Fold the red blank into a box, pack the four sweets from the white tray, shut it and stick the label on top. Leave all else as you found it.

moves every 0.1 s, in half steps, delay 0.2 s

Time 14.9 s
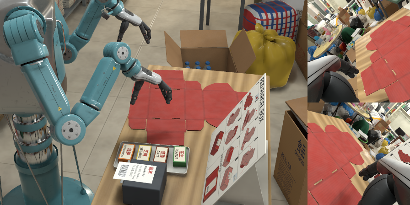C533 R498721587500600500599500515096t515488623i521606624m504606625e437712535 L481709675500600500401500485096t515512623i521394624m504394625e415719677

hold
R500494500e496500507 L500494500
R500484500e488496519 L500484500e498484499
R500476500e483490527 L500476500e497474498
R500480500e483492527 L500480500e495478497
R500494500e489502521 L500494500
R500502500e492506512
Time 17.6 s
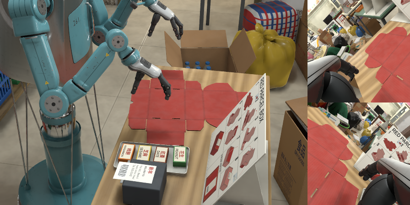C533 R499717593500600500598500481096t515488623i521606624m504606625e422711571 L512706682500600500402500520096t515512623i521394624m504394625e450714704

hold
R511532486501492503500 L494544498501492503500e474512538
R523566472501482506500 L488590497501486506500e450520575
R531578465500480507500 L485612498501484506500e448518590
R538572470501484506500 L490608496500484504500e463508583
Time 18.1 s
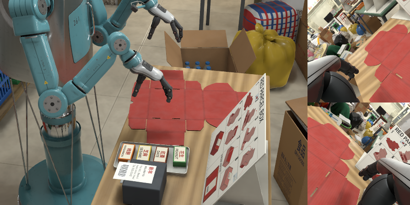C533 R501723590498600500599502487096t515488623i521606624m504606625e420711569 L511715681498600501401498514096t515512623i521394624m504394625e445716712

R544560479501490503500 L512594496500488504500e492498568
R548548488500494500500 L534578495499492502500e518490550
R551538494 L552560497499496502500e530490524
R549532498 L556544498e529494502
R532520499 L539524499e518496497
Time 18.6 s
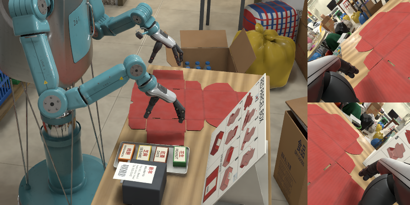C533 R512739585494600500600506495096t515488623i521606624m504606625e424710568 L516738680494600501400494505096t515512623i521394624m504394625e444716727

hold
hold
hold
R503524499 L503524499
R506546499 L506546499
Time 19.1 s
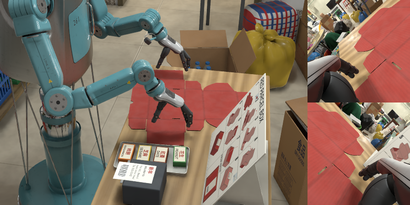C533 R517741585495600500600505495096t515488623i521606624m504606625e426709570 L521741680495600500400495505096t515512623i521394624m504394625e447715727

R503550499 L501548498
R500536500 L498536499
R497520501 L497520501
hold
hold
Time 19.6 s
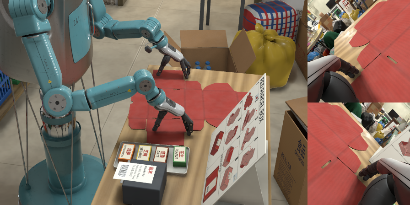C533 R517750585495600500600505495096t515488623i521606624m504607625e425711571 L521750680495600500400495505096t515512623i521394624m504394625e444716727

hold
R491502499 L494504501
R480502502 L489504502
R466502509501508503500 L490504505501504503500
R456502517501516503500m500498501 L497502508501508503500
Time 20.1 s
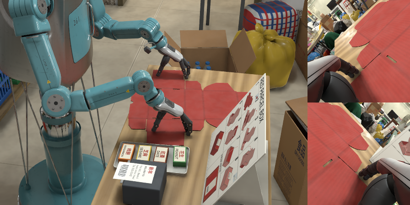C533 R515750585496600500600504495096t515488623i521606624m504608625e423711571 L520750680496600500400496505096t515512623i521394624m504391625e443716727

R457502520501518503500m500497501 L506502513501514503500m500504501
R462502519499516502500 L512502515499516502500
R471504515499512502500 L513504513499516502500m499503501
R477502514502510501500m500497500 L511504512502514501500
R486502508 L508504510
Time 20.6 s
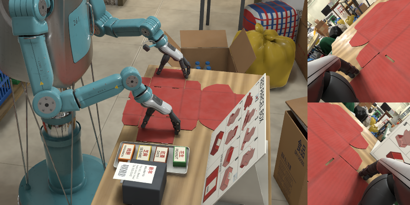C533 R505750589496600500598504482096t515488623i521606624m504608625e414714575 L522750682496600500401496517096t515512623i521394624m505396625e445715732

Rm500497500 L504504505501502503500m499498501
hold
Rm500497501 L501504503m499497500
R500500500 L501502503m499496500
R507482497499498502500 L500486500501498503500m499495499
R508466498500496500500t500502501i500497501m500498501 L503468492501500503500t500498501i500502501m500500499
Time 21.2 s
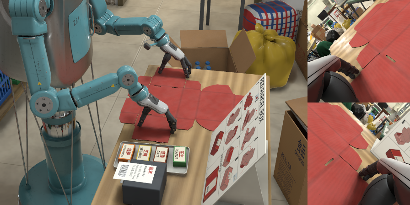C533 R504750590496600501598505480096t515488623i521606624m504606625e413715576 L523750683496600501402496520096t515512623i521394624m504396626e446714734

R488464511499490490500t500508501i500492501m500501499 L512464470500518500500t500492501i500508501m500509499
R462474530498484480500t500512501i500489501m500502499 L521476449500538500500t500488501i500511501m500512500
R446480539500480474500t500513501i500488500 L524482440502548501500t500487501i500513500m500512500
R445482541499480471500i500489500 L524482437500550500500i500509500m500506500
R445482541498482473500i500488500 L524486437499552502500i500504500m500505500
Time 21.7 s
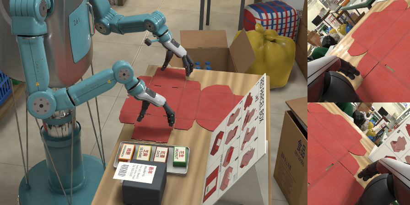C533 R500743594505600500599495489089t515496624i521595626m504605625e404714574 L526744676495600502407495537085t515504624i521405626m504403625e455712731

R447482542500482474500t500503498i500488500 L521490437497552501500t500498498i500502500m500504500
R446486544500480474500t500508499i500489500 L520492439498550499500t500496500i500508500m500506500
R448490545500480474500t500510500i500495500 L517496440497550498500t500501500i500501500m500502500
R450496549503480473500t500511500i500496500 L513502442496550500500t500493500i500503500m500503500
R453504555503480473500t500503500i500496500m500496501 L512506444496550500500t500500499i500496500m500499500
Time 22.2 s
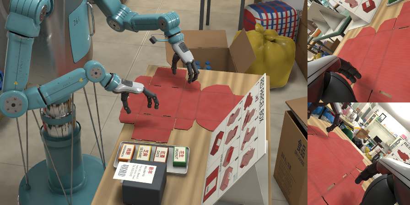C533 R486739605529596503595470506068t515509624i521577626m504606625e381710573 L531741660497600504434495575065t515494625i521415626m504412625e469706725

R456514562504480474500t501514498i500487498m500490501 L511508445497550498500
R457522567506478475500t500501500i501500500m500495500 L509508444497550498500t500503500
R458526570506478475500t500501500i500504500m500493499 L509508444494550498500
R463524566505480477500m500490500 L509508449494546498500
R478516543504486486500m500488500 L506506468497530498500
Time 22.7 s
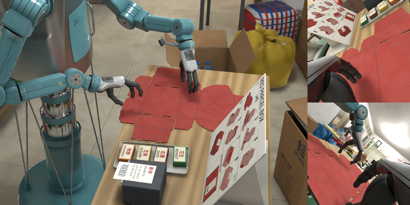C533 R475741622550586514583449522050t516520624i521571625m504599625e365704579 L535743644499600502475498597068t515494624i521412626m504412625e480698714

R492506516m500488500 L503502488
Rm500488500
R500500500500500500500t500501500i500498500m500495500
Rt501518496i500488498m500497499
Rt499500500i500501500m500498500
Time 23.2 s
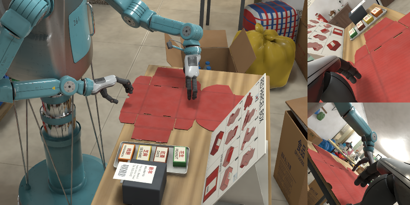C533 R471744629555581520576441527044t516518624i521575625m504580625e363704582 L536744639500600500493500600068t515495625i521412626m504412625e483695709

R501502498t500502500i500501500m500497500 L500502500
R503518499t499491502i500506501m500496501 L500510500
R506534499m500497500 L500518500
R510540499 L500522500
R514536497t500498500i500501500 L503522499
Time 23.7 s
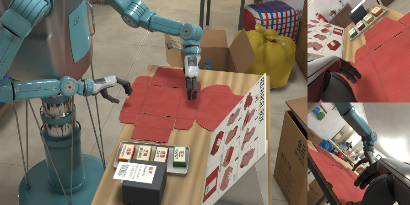C533 R471746629555581520576441527039t515521624i521573625m504576625e363705583 L536745639500600500492500600068t515495625i521412626m504412625e483695709

R519522496 L503520499
R525508494 L503520499
R529502495 L500522500
R529500495 L500520500
R519500496 L501522503
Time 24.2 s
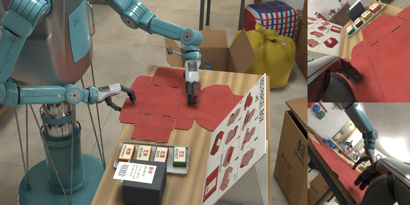C533 R476752628556581520576441527042t515518625i521575625m504575625e369708583 L536750638500600499492501600068t516495624i521412626m504412625e482695707

L500522504t499498500
L500522504502500501500t499497500
Rt499502500 Lm500498501
Lt498496500
R503498499
R503484499499500502500t499503499 Lt498495500m500497501
R506466499
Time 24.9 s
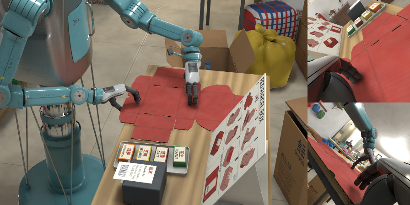C533 R479752628555581520576441527043t516517625i521575625m504575625e371709582 L536750638500600499492501600069t516497624i521412625m504413625e483694706

R508452498500500504500 Lt498494500
R510444499498500506500t499503500 Lm500497501
R513440499497500508500 Lt497494500
R518438497497500508500t499502500 Lt497493501i499499500
R528434497497500508500e552508462 L498522503
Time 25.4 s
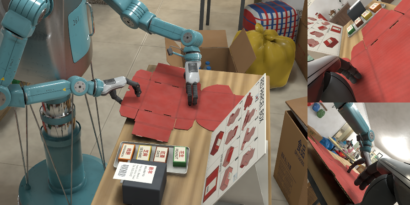C533 R480741628553583518578444527041t515519624i521575625m504575625e374708576 L536750638500600499492501600069t516496624i522412625m504413625e482694706

R537430495497500508500e569512463 Lm500496502
R543426492496500510500e584514473 Lt497493500m500496501
R550426492497498512500e596516483
R556432491498498511500t500501500e602512492 Lt497495500m500498501
R556440491496500510500e600506495 Lt499492500i500505500m500502500
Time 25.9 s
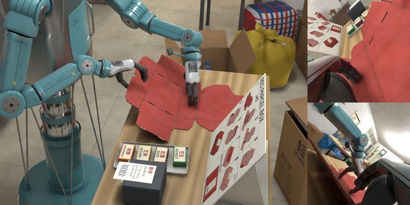C533 R488723626546587516583451529041t515519624i521575625m504575625e393712569 L536750638501600500492500600069t516496624i521411626m504412625e483695706

R550454492497500508500e587500498 Lt499488500i500508500m500504500
R542466494498500506500
R525482494 Lt499489500i500506500m500502500
Lt499491500i500504500m500501500
R503500499 Lt499493500i500502500
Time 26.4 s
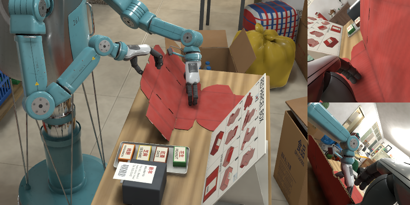C533 R500710624540591514586458530042t515518624i521575625m504575625e412712568 L537750638500600499492501600067t516496624i521413625m504414625e483694706

Rt500502500 Lt499495500m500500501
R497504501 Lt499496500i500501500m500499500
R476518504502500497500 Lt499497500
R452536508502500494500t501502500
R444550509503500492500 Li500500501
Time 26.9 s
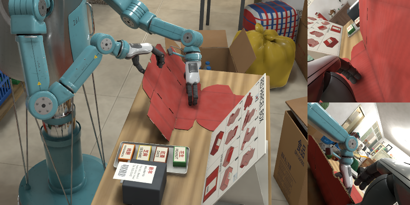C533 R497713625541590515585456530042t515519624i521575625m504575625e409712568 L537750638500600500492501600067t516495624i521413625m504413625e483694706

R447556509503500492500
R454562509503500492500 Lt499498500
R458566506503500492500t500501500
R463570505503500492500
R469570504503500492500 L497520505i500499500
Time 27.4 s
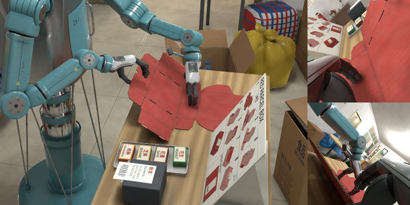C533 R484726627547587517582450529041t516519625i521575625m504575625e384710570 L537750638500600499492501600067t516495624i521413626m504413625e483694706

R479558503502500494500t500499500 L497504505t499499501m500499501
R489544502502500494500 L497486505t499501501i500497500m500498501
R494536501 L495470504t500503500m500497500
R492534502502500497500 L488460507t500502500i500498500
R494534498 L470472514
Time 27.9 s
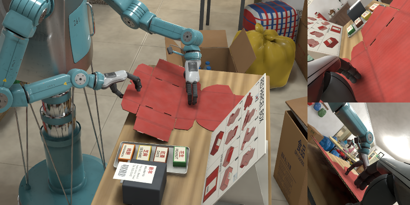C533 R479740628552583518579445528041t515519625i521575625m504575625e373708575 L536747639500600500492500600070t515496625i521411626m504411626e482695708

R496536500501500498500 L456488521
R497534501501500498500 L448498526
R500534500502500497500 L447502523
R500536500 L457516520
R497534501499500497500 L469530516
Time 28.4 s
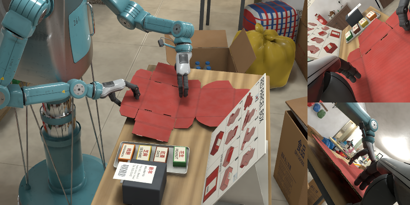C533 R478749628554582519577442527041t515519625i521575625m504575625e371708580 L525743644500600500492500600072t515497624i521410626m504409625e476701718

R497520501 L483534508
L493532503
R501502498 L500530500
L500528500
L499524502
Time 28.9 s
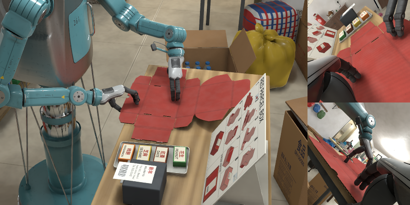C533 R478753628556581519576441527041t515519625i521575625m504575625e371709583 L521750646500600499492501600072t515497624i521411626m504410625e472704721

Li500498499
Li500497499
Lt500498500
Li500496500m500499501
Lt500497500
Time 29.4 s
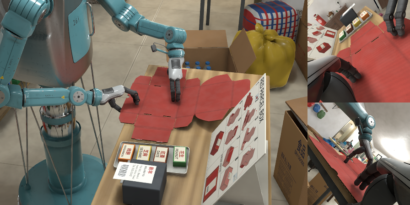C533 R478754628556581519576441527041t515519625i521575625m504575625e371709583 L521750645501600499492501600074t515499624i521409625m505410625e472704720

R503500499 Li500496500
Lm499498502
R503500499 Lt499496501
Li500501500
L498524506t499495501
Li500502500
R506496499 Lt499494500m499497501
R509488496
R515476495500500504500 Lm499497501
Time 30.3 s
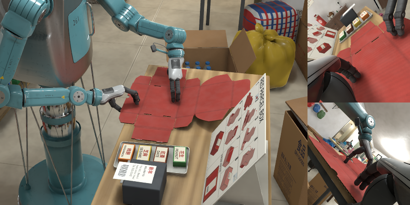C533 R478753628556581519576441527041t515519625i521575625m504575625e371709582 L521750645501600499492501600074t515499624i521409625m504410625e472704721

R517462496498500511500t499500500 Lt499494501
R520452498495500516500 Lt499494501m500497502
R529448499493500519500t499503499
R540450497492502523500t499505499e580512456
R549456493492506523500t499507499e588518478 Lt499494500m500497501
